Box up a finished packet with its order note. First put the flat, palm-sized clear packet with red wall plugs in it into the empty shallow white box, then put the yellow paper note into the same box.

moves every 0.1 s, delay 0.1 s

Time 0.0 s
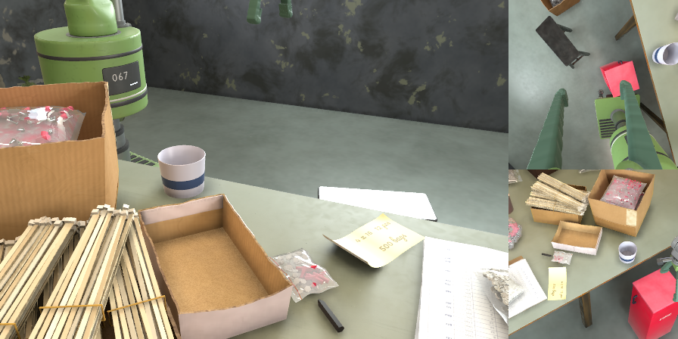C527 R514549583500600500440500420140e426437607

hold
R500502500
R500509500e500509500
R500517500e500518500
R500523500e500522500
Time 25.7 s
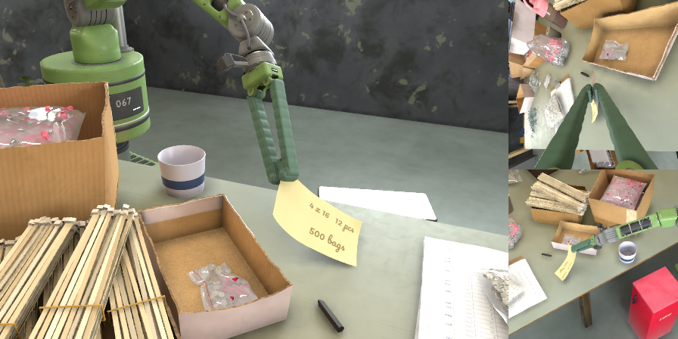C527 R518598429520572433431559543001e437512551

hold
hold
hold
hold
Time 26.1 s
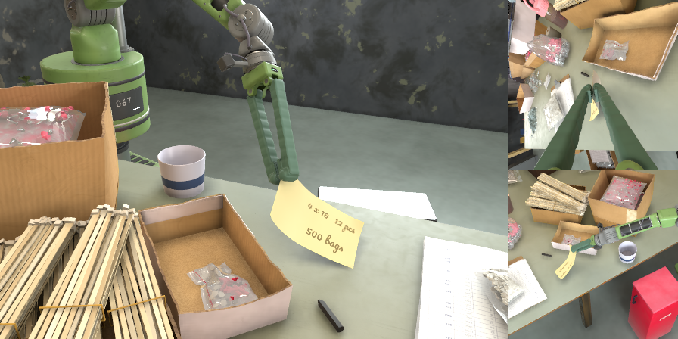C527 R518598429520572433431559543001e437512551

hold
hold
hold
hold
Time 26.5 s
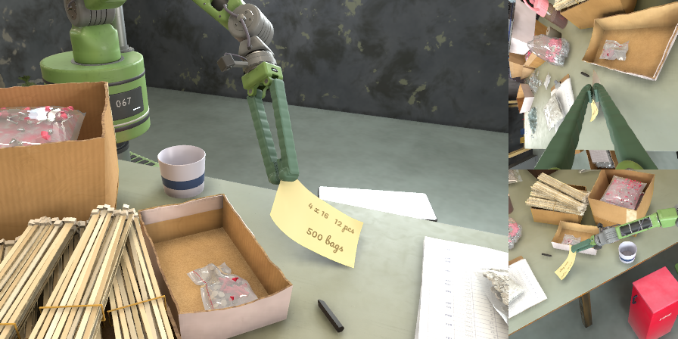C527 R518598429520572433431559543001e437512551

hold
hold
hold
hold
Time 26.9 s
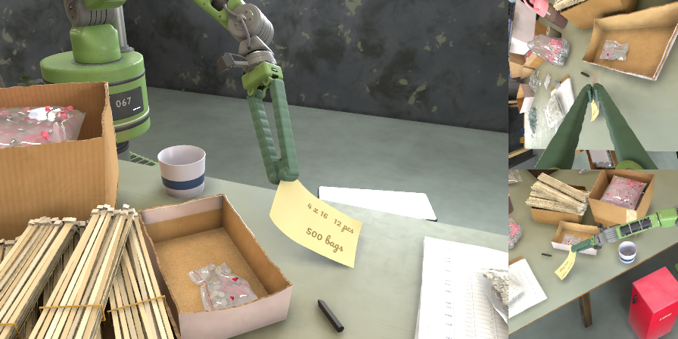C527 R518598429520572433431559543001e437512551

hold
hold
hold
hold
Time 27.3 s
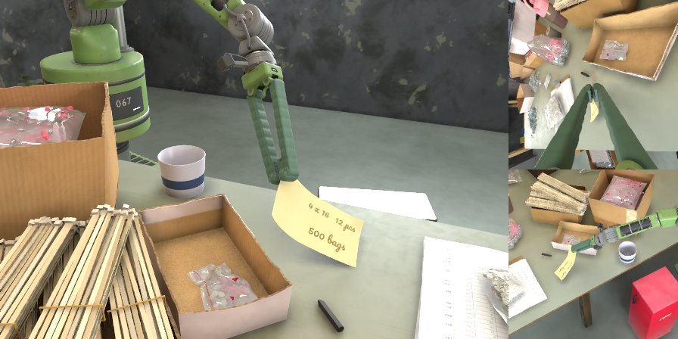C527 R518598429520572433431559543001e437512551

hold
hold
hold
R497491501501504498500
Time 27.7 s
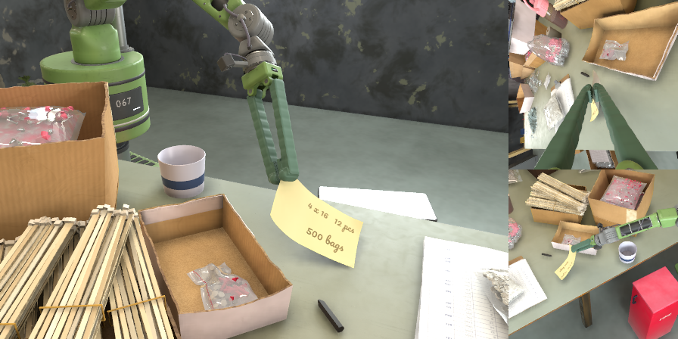C527 R518598429520572433431559543001e437512551

R494482502501508495500
R493474503501510493500
R491471504502512493500
R489470503502513492500
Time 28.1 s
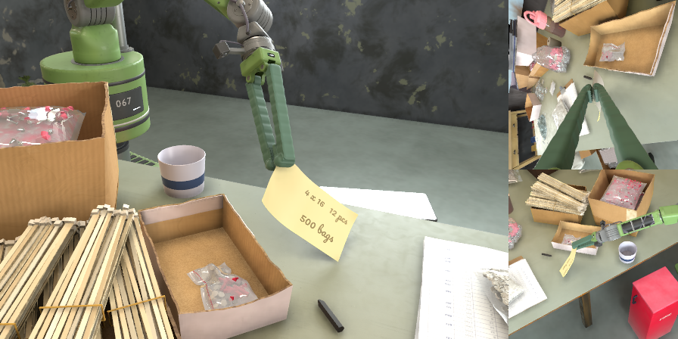C527 R516589430518571432442563551001e436507553

R488471502501514492500
R484475499501515493500
R480482497501515494500
R474489493500515495500
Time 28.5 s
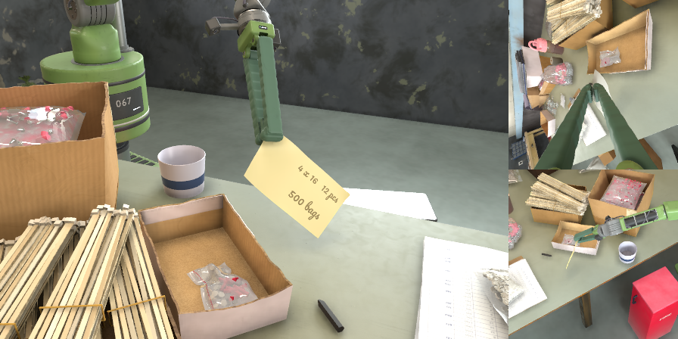C527 R509577430511571430463568563001e434499555

R470495491500516496500
R467500488500517496500
R465503486499517496500
R463504486499516497500
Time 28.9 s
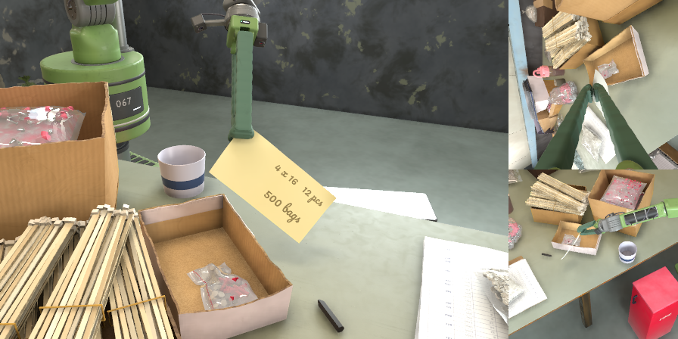C527 R496575426499570429484570570001e432498554

R463505486499516497500
R464505487499516497500
R466503488499516498500
R473503490499513499500
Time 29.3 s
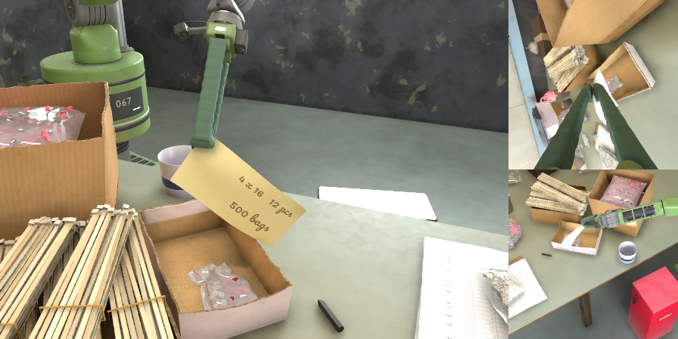C527 R479577420486570430505571570001e430501551

R482503493499509499500
R490501497
hold
hold
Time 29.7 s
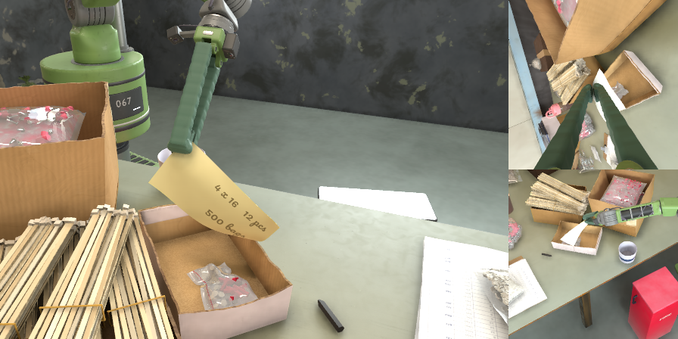C527 R472578417479570431514572568001e429505548

hold
hold
R500500500
hold
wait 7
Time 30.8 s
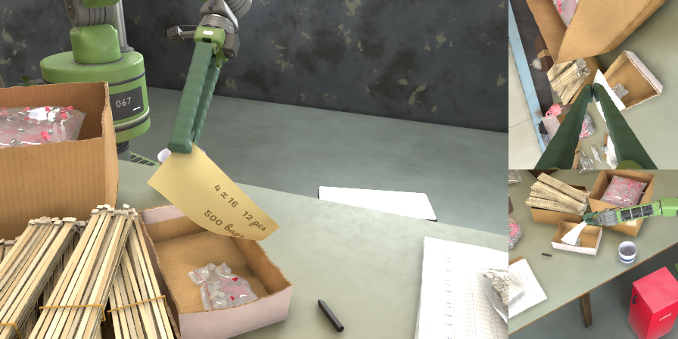C527 R473578417479569431513572568001e429505548

hold
hold
hold
hold
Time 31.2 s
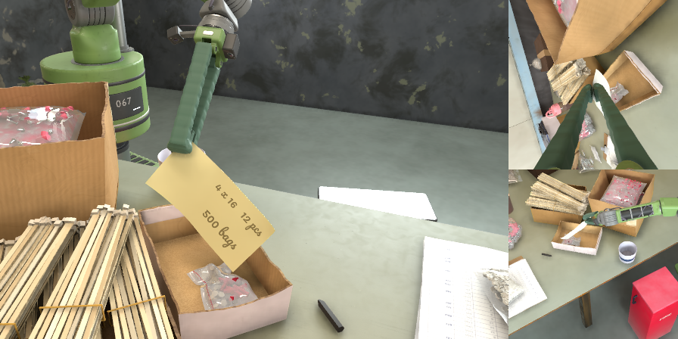C527 R473578417479569431513572568001e429505548

hold
hold
hold
hold
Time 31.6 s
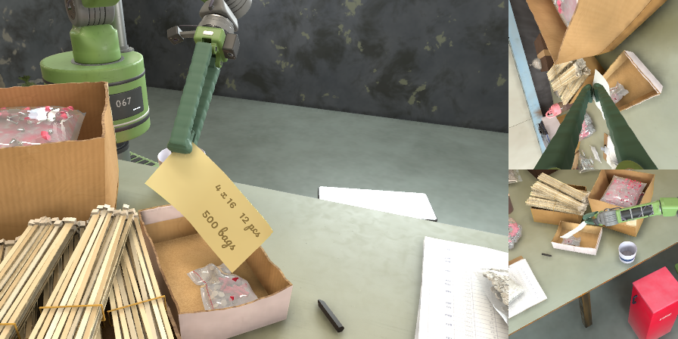C527 R473578417479569431513572568001e429505548

hold
hold
hold
hold
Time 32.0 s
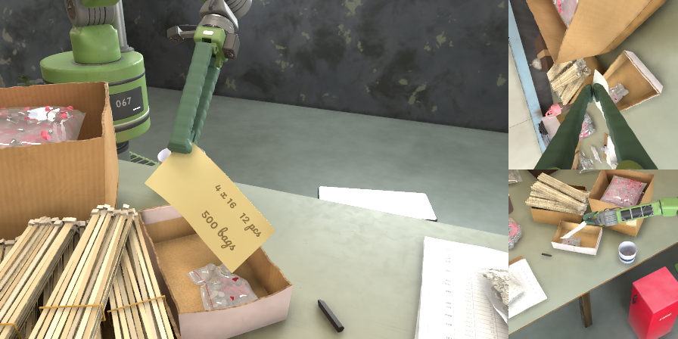C527 R473578417479569431513572568001e429505548

hold
hold
hold
hold
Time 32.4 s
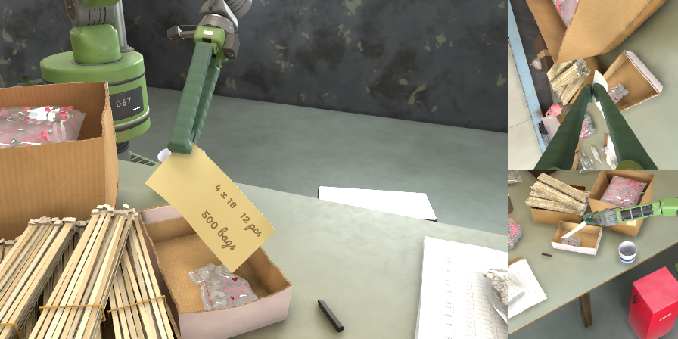C527 R473578417479569431513572568001e429505548

hold
hold
hold
hold
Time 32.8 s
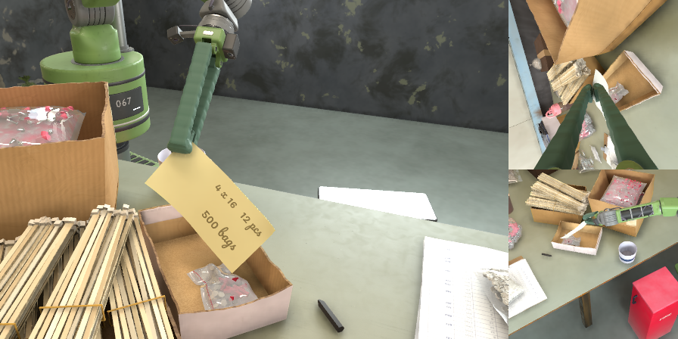C527 R473578417479569431513572568001e429505548

hold
hold
hold
hold
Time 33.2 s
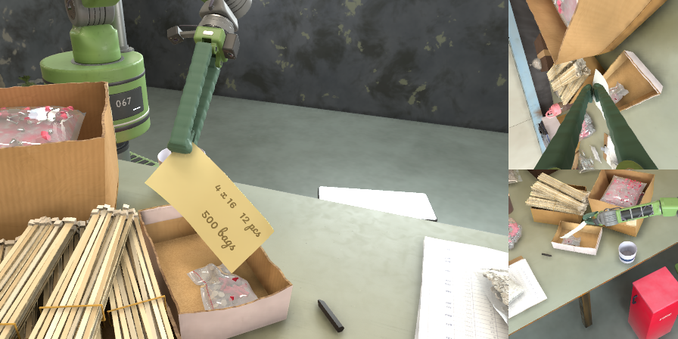C527 R473578417479569431513572568001e429505548

hold
hold
hold
hold
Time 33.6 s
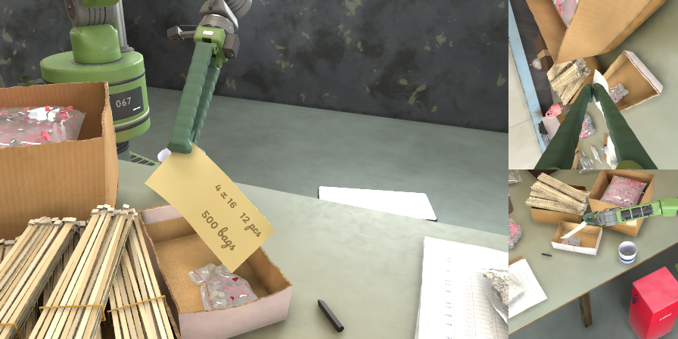C527 R473578417479569431513572568001e429505548

hold
hold
hold
hold
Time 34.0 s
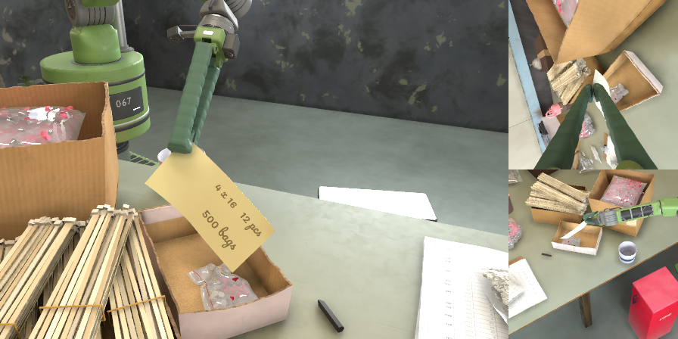C527 R473578417479569431513572568001e429505548

hold
hold
hold
hold
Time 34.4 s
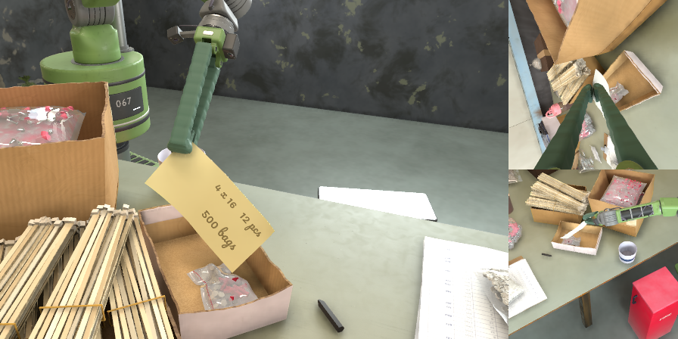C527 R473578417479569431513572568001e429505548

hold
hold
hold
hold
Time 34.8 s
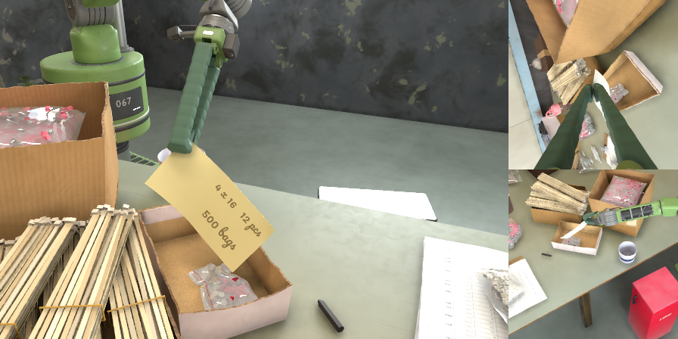C527 R473578417479569431513572568001e429505548

hold
hold
hold
hold
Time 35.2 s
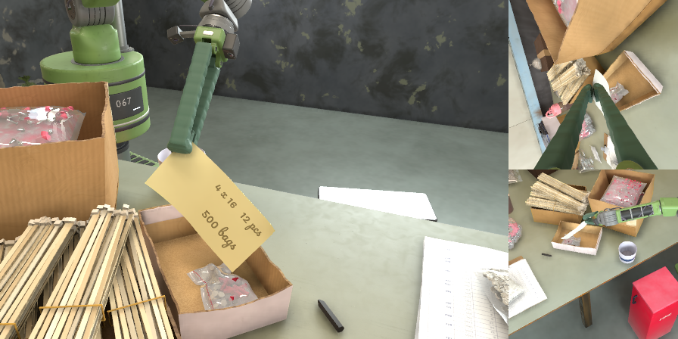C527 R473578417479569431513572568001e429505548

hold
hold
hold
hold
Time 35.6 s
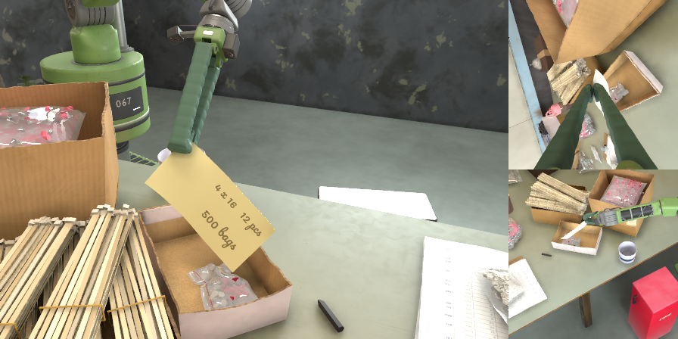C527 R473578417479569431513572568001e429505548

hold
hold
hold
hold
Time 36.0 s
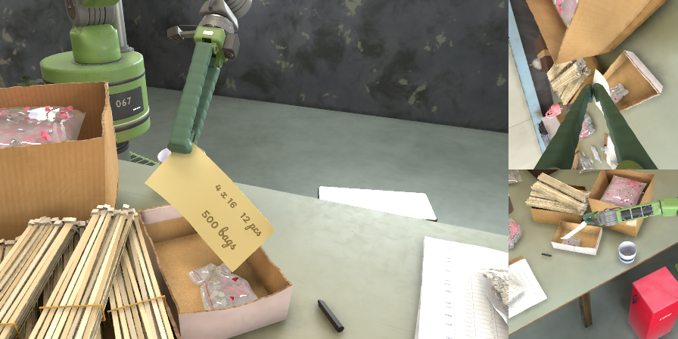C527 R473578417479569431513572568001e429505548

hold
hold
hold
hold
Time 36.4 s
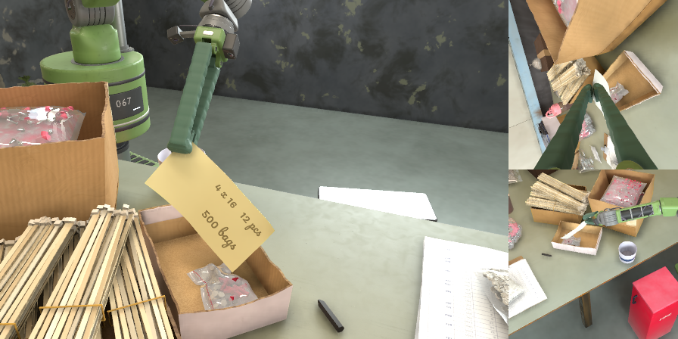C527 R473578417479569431513572568001e429505548

hold
hold
hold
hold
hold
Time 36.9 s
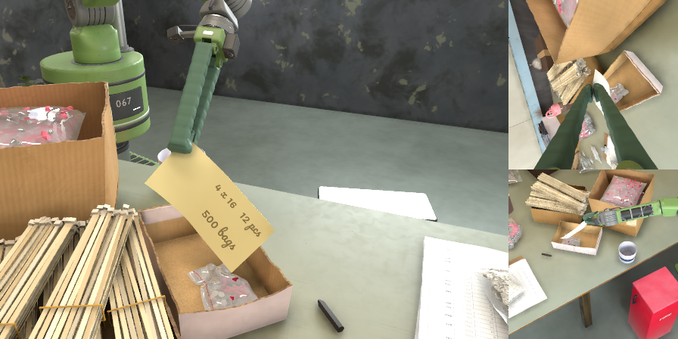C527 R473578417479569431513572568001e429505548

hold
hold
hold
hold
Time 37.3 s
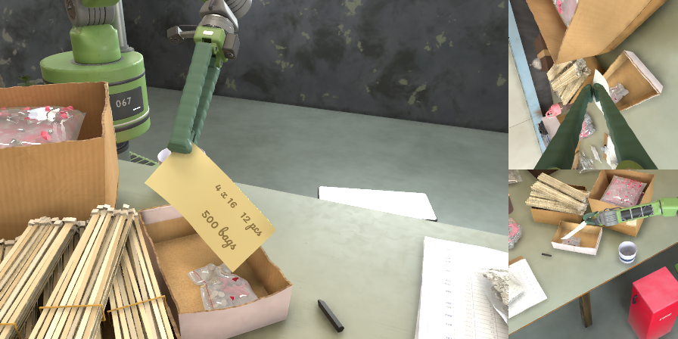C527 R473578417479569431513572568001e429505548

hold
hold
hold
hold
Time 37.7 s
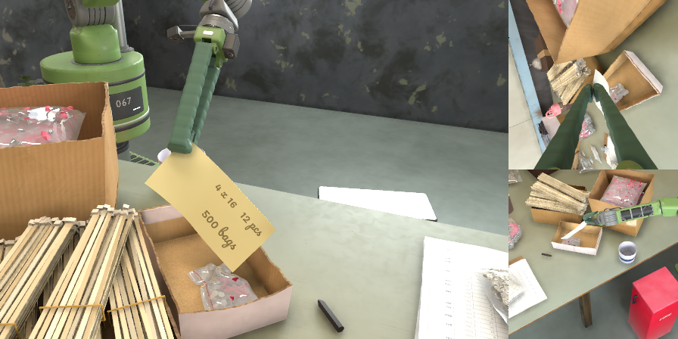C527 R473578417479569431513572568001e429505548

hold
hold
hold
hold
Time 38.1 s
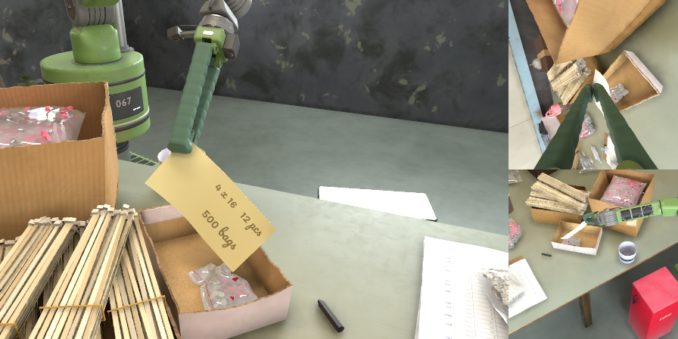C527 R473578417479569431513572568001e429505548

hold
hold
hold
hold
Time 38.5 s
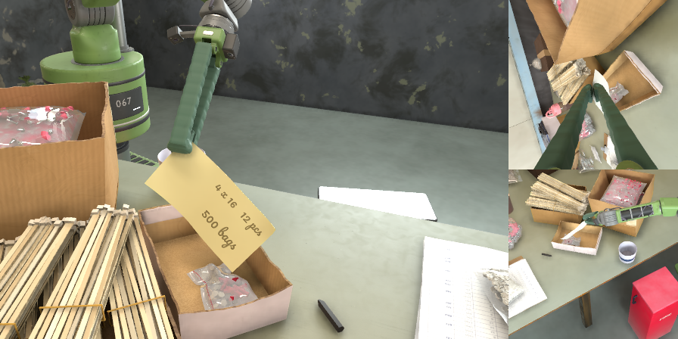C527 R473578417479569431513572568001e429505548

hold
hold
hold
hold
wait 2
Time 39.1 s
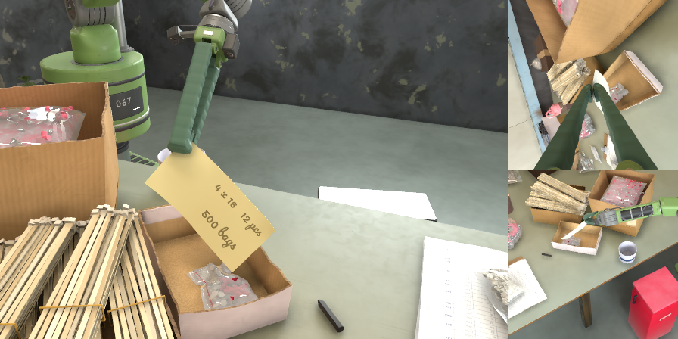C527 R473578417479569431513572568001e429505548

hold
hold
hold
hold
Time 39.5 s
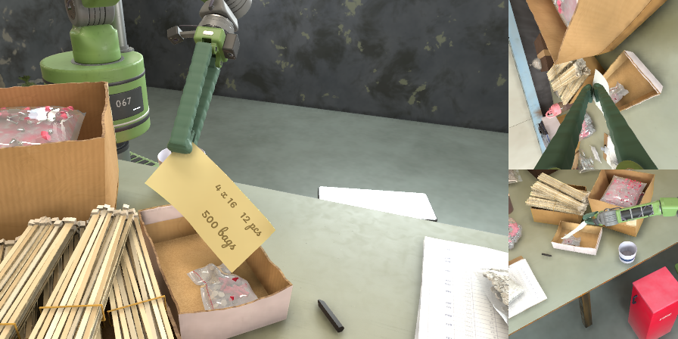C527 R473578417479569431513572568001e429505548

hold
hold
hold
hold
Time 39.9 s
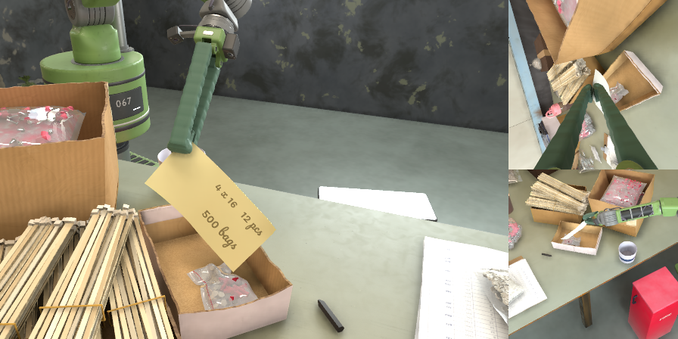C527 R473578417479569431513572568001e429505548

hold
hold
hold
hold
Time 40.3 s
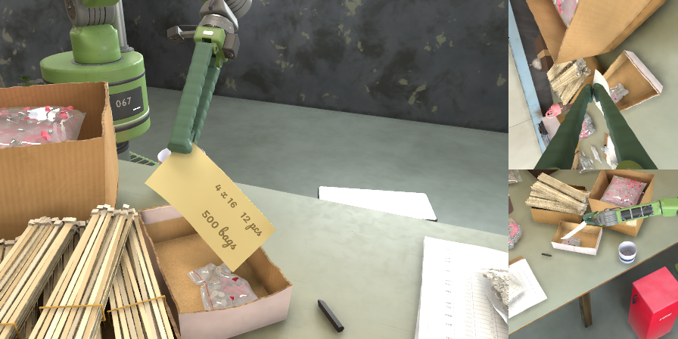C527 R473578417479569431513572568001e429505548

hold
hold
hold
hold
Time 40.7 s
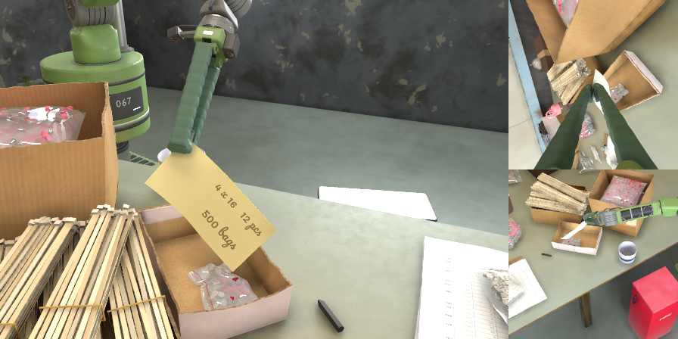C527 R473578417479569431513572568001e429505548

hold
hold
hold
hold
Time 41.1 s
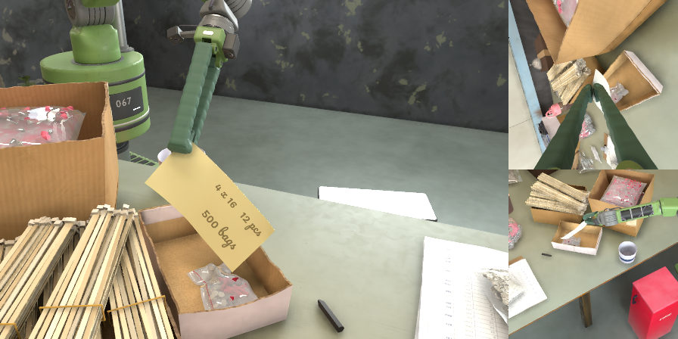C527 R473578417479569431513572568001e429505548

R498505494498501501500
R496510488496502502500
R495514486496502503500
R496514488496502503500
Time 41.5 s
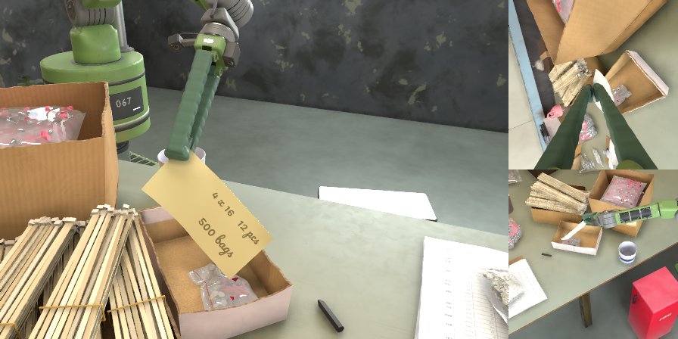C527 R471581414476567429513574566001e430509547

R498516492
R501520497499501501500
R503520503501501501500
R505521507502500500500
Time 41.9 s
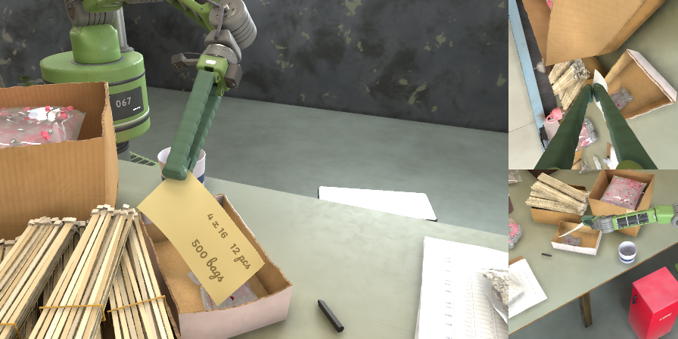C527 R471589411473564429513576564001e432519544

R506520508503499499500
R505520508503500499500
R505521507503500499500
R504522507503500498500
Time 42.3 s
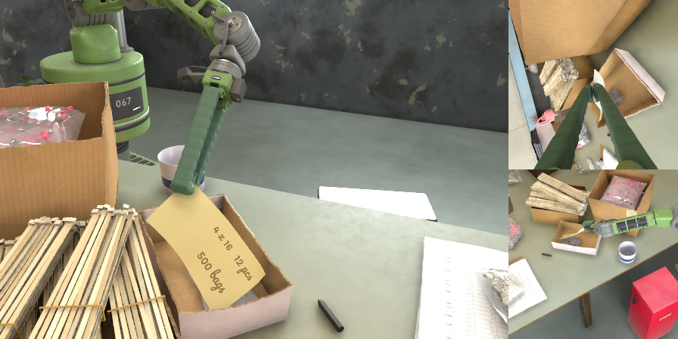C527 R473598415473568431513573567001e434524544

R502521506503501498500
R501521506503502498500
R501523505503502498500
R500522504503501498500
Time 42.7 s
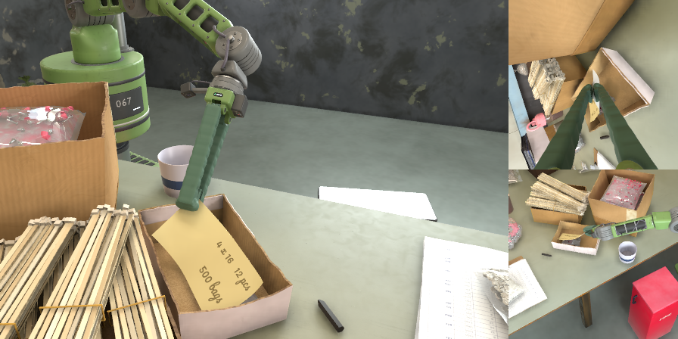C527 R474608417474571435516570570001e434528544

R500522504502501498500
R500522504502502498500
R499520504502502498500
R499518503502501498500
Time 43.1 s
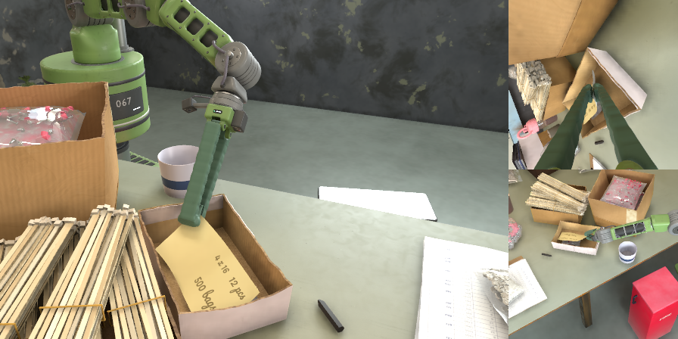C527 R474617419475574438520567572001e435534543

R500510501
R500503500
hold
hold
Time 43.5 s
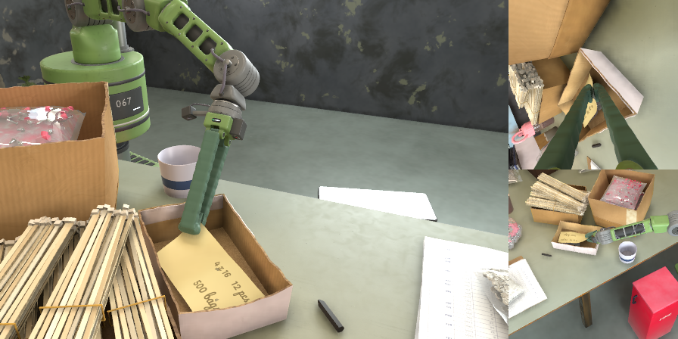C527 R474621420475575439522566572001e434536543

hold
hold
hold
hold
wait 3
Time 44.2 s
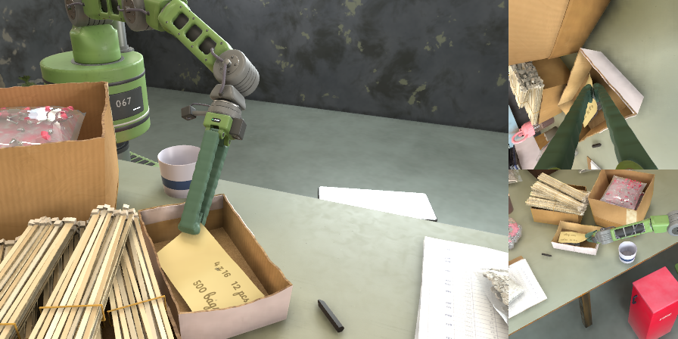C527 R474621420475575439522566572001e434536542

hold
hold
hold
hold
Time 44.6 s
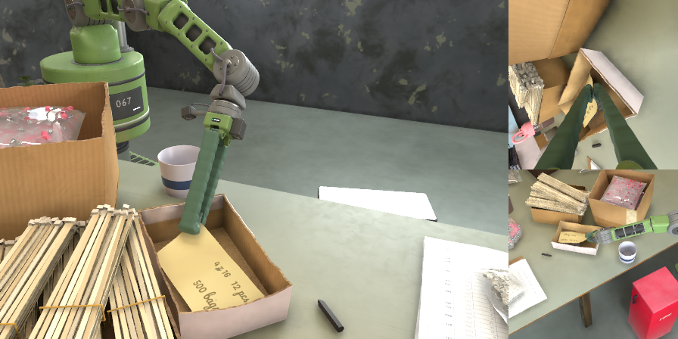C527 R474621420475575439522566572001e434536542

hold
hold
hold
hold
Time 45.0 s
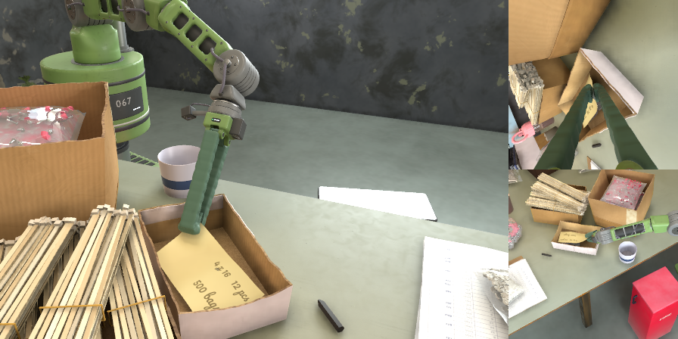C527 R474621420475575439522566572001e434536542

hold
hold
hold
hold
hold
